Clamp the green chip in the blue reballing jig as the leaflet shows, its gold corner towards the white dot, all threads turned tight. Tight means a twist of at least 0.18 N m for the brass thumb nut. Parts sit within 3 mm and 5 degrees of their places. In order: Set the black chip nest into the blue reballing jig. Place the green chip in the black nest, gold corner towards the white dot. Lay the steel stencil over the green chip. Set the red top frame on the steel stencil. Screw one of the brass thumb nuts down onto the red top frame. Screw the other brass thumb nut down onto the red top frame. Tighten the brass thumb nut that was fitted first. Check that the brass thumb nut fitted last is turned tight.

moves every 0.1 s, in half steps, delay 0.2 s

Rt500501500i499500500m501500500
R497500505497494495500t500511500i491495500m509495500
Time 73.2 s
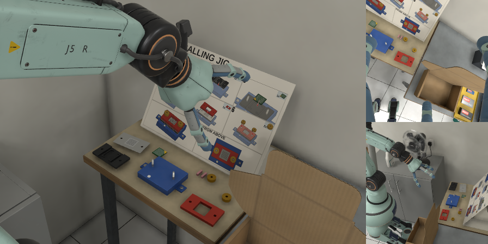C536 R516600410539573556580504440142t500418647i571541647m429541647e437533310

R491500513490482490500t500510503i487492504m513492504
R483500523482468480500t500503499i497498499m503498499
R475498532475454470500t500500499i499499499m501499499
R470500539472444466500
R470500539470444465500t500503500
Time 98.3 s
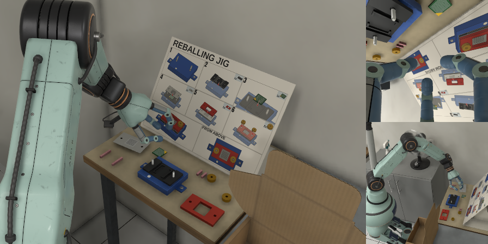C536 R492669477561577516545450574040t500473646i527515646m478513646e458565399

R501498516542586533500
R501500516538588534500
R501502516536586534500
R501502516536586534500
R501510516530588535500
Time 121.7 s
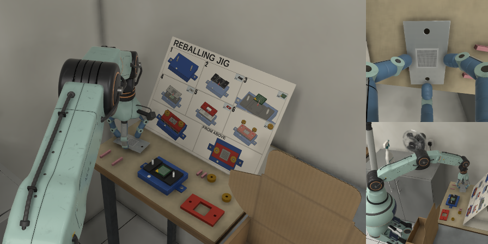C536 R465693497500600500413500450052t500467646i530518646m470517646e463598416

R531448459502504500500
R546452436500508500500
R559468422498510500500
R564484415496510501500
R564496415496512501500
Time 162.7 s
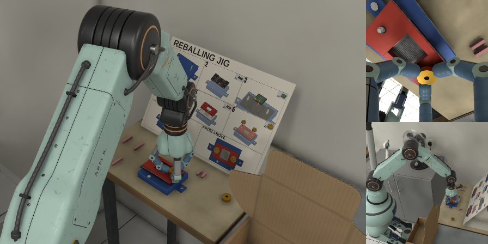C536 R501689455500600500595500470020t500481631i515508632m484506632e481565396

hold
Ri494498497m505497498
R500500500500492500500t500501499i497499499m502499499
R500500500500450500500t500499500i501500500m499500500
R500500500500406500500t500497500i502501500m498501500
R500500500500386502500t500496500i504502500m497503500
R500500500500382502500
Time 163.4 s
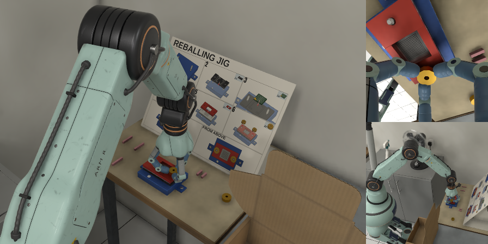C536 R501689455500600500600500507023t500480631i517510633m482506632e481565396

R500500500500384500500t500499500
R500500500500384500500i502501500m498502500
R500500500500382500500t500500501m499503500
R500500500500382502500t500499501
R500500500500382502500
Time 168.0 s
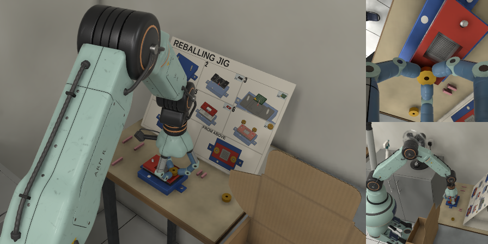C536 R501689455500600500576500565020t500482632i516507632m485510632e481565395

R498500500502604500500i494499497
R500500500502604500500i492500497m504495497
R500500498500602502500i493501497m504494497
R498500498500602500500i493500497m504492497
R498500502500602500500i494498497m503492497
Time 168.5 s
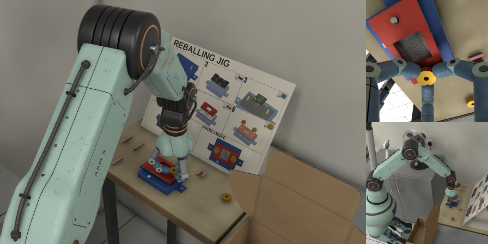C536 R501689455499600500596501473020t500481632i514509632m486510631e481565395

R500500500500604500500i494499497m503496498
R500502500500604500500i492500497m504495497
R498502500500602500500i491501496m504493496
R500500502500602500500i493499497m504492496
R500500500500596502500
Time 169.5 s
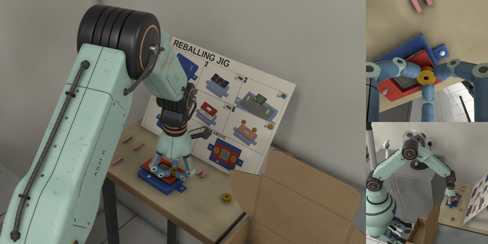C536 R501689455499600501485501401019t500481631i514510632m486510631e481565395

Rt500501499i499499499m501498499
R500500502500492500500t500499500i501501500m499500500
R502500502500454500500t500497500i502502500m497501500
R502500502500412500500t500496500i503502500m496502500
R500502500500394498500
R500502498500390498500
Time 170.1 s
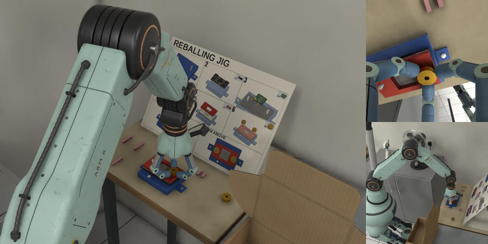C536 R501688455499600501520501402026t500478632i516512632m483511632e481565395

R500500500498392500500i502501500m498500500
R500500500498392500500t500499501i502500500
R500500500500390500500i502500500m498500500
R500500500500390500500
R500500500500390500500
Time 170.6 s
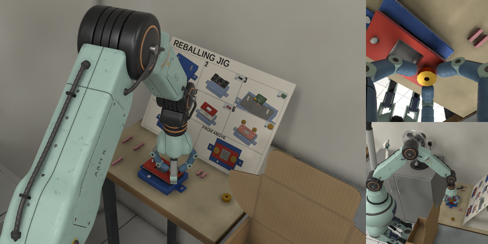C536 R501689455500600500595500468031t500476632i519512632m481512632e481565395

R500500500500390500500
R500500500500392500500
R500500500500390500500
R500500500500390500500
R500500500500390500500
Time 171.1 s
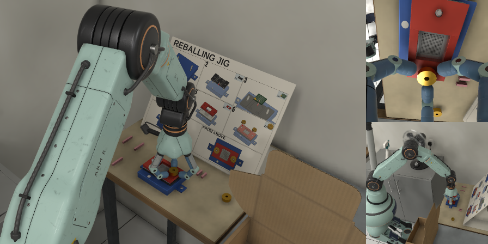C536 R501689455500600501574500567032t500476632i520512632m480513632e481565395

R500500500500390500500
R500500500498392500500
R500500500498390500500
R500500500500390500500
R500500500500390500500
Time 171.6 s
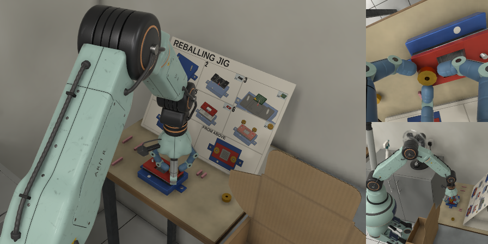C536 R501689455499600500479500598032t500476632i520512632m480513632e481565396

R500500500500390498500
R500500500500390500500
R500500500500390500500
R500500500500390500500
R500500500500390500500
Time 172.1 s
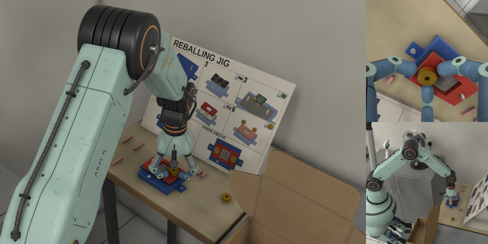C536 R501689455500600500405500531032t500476632i520512632m480513632e481565395

R500500500500388500500
R500500500500390500500
R500500500500390500500
R500500500500398500500
R500500500500436500500
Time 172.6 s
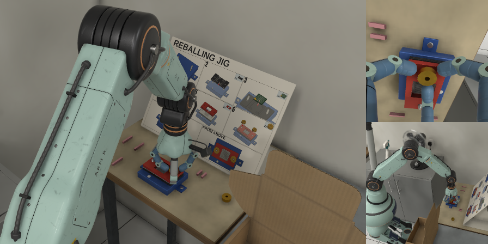C536 R501689455499600500426499433032t500476632i520512632m480513632e481565396

R500500500502478500500
hold
hold
R500500500498502498500t500506500i496497500m503497500
hold
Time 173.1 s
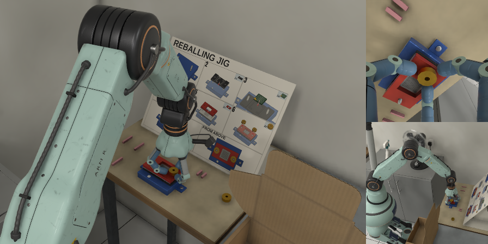C536 R501689455499600501449500414032t500476632i520512632m480513632e481565395

Rm503497500
Rt500503500i496497500m504498500
Rt500498500i500499500
R500500500500508500500t500500499i498499499m502499499
R500502500500544500500t500504497i493496495m506497496
R500502500500582500500t500507496i490494493m509495494
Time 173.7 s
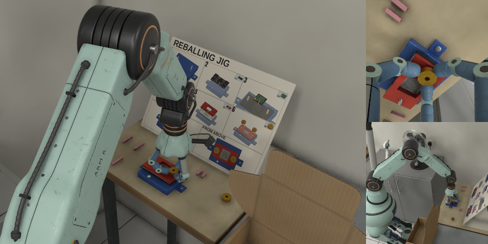C536 R501689455500600500447500415023t500480633i517509633m484509633e481565396

R500500500500598500500t500505497i492496495m507495495
R500498502500602500500t500505497i490498495m507493495
R500498500500604500500m506491495
R502500500500600498500t500507496i488499494m505488494
R500500500500576498500t500508496i487500493m507487493
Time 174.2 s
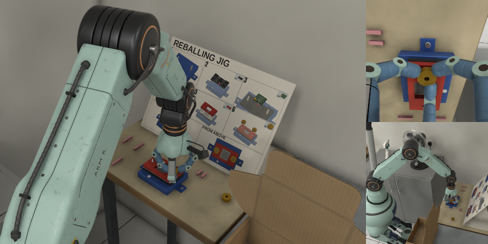C536 R501689455500600500402500479020t500482632i516505631m488513631e481565396

R500500502500548500500i486501493m507486492
R500500502500536500500i485503493
R502498502500534500500t500507496i485504493m507485492
R500498502500534500500m506485492
R500500502502540500500i484505493
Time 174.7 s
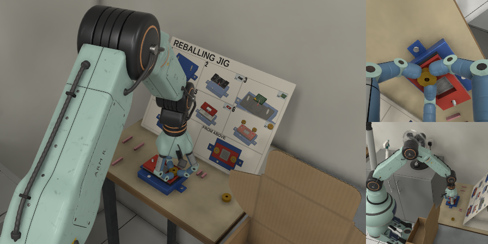C536 R501689455501600499406501535018t500483631i516503631m487513631e481565396

R502500502502564500500
R502498502500586500500i484506493m505483492
R502498502500574500500
R502500502500550500500i483508493m505482492
R502500500500538500500
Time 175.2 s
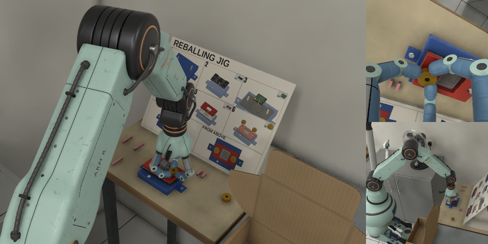C536 R501689455500600500439500579019t500483631i517502631m487513631e481565396

R504500501500536500500t500509494i488501494
R506500499500536500500i491499495
R504498499500542500500i496495497m504482492
R502500498500564500500i494493496
R500500498502588500500
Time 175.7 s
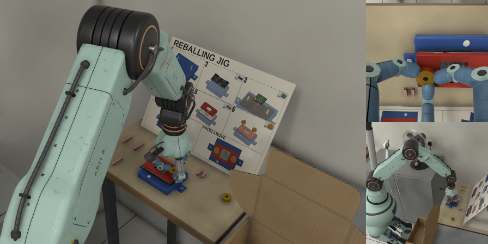C536 R501689455501600500471500596019t500482631i509514630m485507631e481566396

R501500496502602500500
R500500498500604500500i488494493m509495494
R498500500500604500500
R500502500500604500500
R500500500500602500500
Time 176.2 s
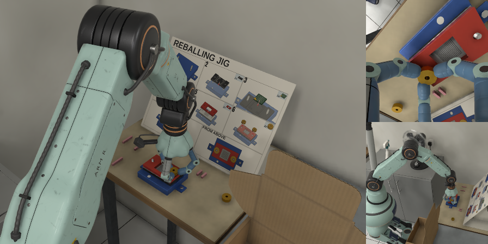C536 R501689455500600500555500584019t500482631i515510632m484506631e481565396

R500500500500604498500
R502500502500604498500
R502500500500604500500t500507496i485502492m510490492
R500500498502606500500
R502500500502604500500i483508493m509486491
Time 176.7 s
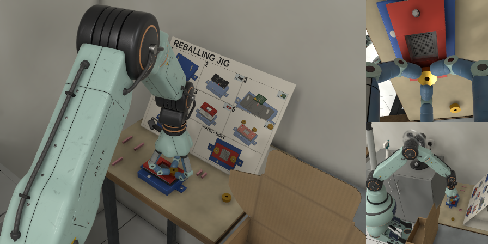C536 R501689455501600499600499502019t500483631i517502631m485510632e481566396

R504500499500604500500m511490491
R502500498500604500500
R500500498500606498500
R500500500502604498500i487499493m508486491
R500502500502604500500
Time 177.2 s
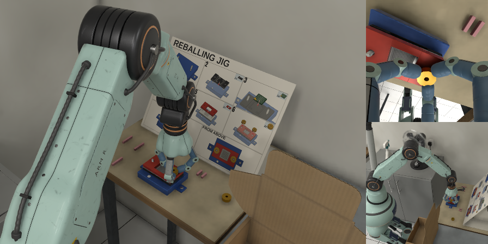C536 R501689455500600499557499418019t500482631i514510632m485509631e481565396

R500500502500598500500i489496494m509489493
R500500502500562500500i492494495m508488493
hold
hold
R502500502500502500500
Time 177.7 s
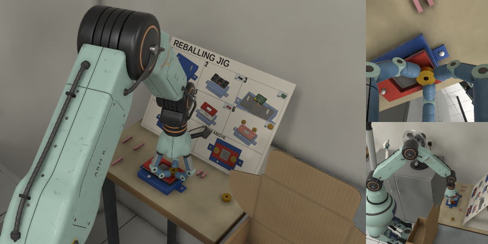C536 R501689455500600500485500401019t500481632i514510632m487511631e481565395

Rt500510494i488497493m505485492
Rt500507495i491498495m506491494
Rt500503499i497499499m502496499
Rt500499500i501500500m499500500
Rt500497500i502501500m497500500
Rt500495500i504503500m495501500
Rt500494500i507504500m492501500
Rt500497500i506502500m491501501
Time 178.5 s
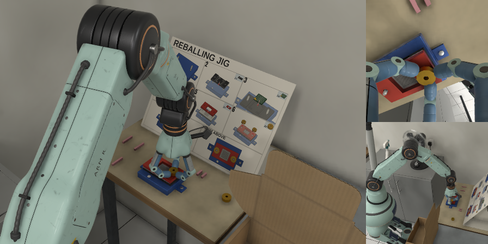C536 R501689455500600500484500401024t500478632i516510632m486513631e481565395

Rm494500501
Ri501500501m498499501
hold
R502492500500498500500
R504484499500492500500
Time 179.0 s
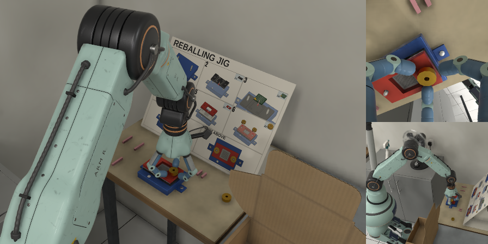C536 R501689455500600500484500401036t500474632i522513632m478513632e481565396

R511478494500474500500
R520476492500452500500
R533484488500430500500
R542496484498416500500
R544500485498408500500
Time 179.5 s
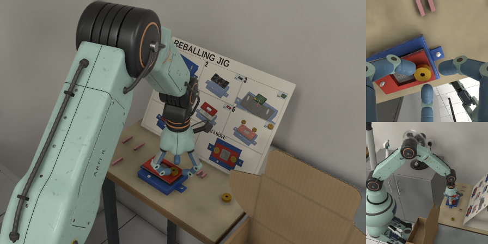C536 R505684454500600500512500401035t500474632i522513633m478513632e482563393

R544500485500404500500
R542500482500404500500
R542500482500404500500
R544500483498404500500
R544500485498404500500
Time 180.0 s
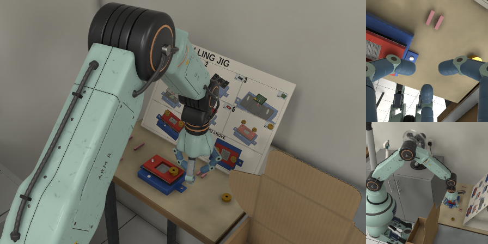C536 R517684449500600500584500446035t500474632i522513633m478513632e488563391

R544500485500404500500
R544502485500406500500
R544508483500406500500
R542518484498408500500
R533532486498422500500
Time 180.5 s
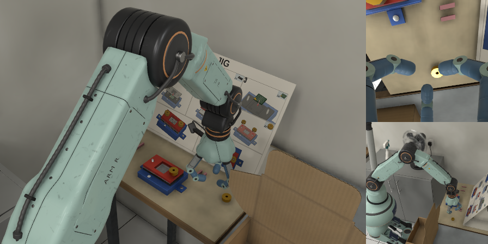C536 R529684445500600500594500535035t500474632i522513633m478513632e494565389

R527542489500440500500
R515534495500466500500
R506520499500486500500
hold
hold
